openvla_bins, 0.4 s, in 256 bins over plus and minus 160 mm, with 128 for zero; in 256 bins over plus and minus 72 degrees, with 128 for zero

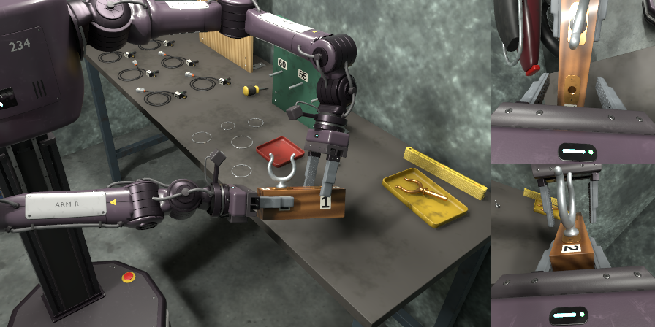R 77 75 974, 96 2 28, 28 10 -96, 45. L 150 51 993, -19 98 5, -28 -10 96, 75. Camera 810, 0 -79 -61

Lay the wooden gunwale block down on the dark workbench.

128 128 128 128 128 128 74 124 152 129 128 128 128 174
